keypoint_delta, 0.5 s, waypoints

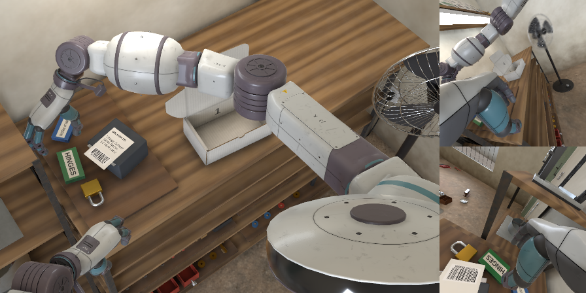R -359 1175 772, 4 100 -5, -80 0 -60, 76, tips 22 10 153, 30 106 154, 6 107 154. L -183 1165 460, 11 97 23, -44 26 -86, 45, tips 22 -26 153, 30 -90 155, 6 -91 154. Base. Camera 2158, 4 84 54, 100 -5 0

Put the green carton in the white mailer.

R499594503504500501495501497t500500500i500500500m500500500 L499500500498502496502500503t499500500m500500500 B500500500
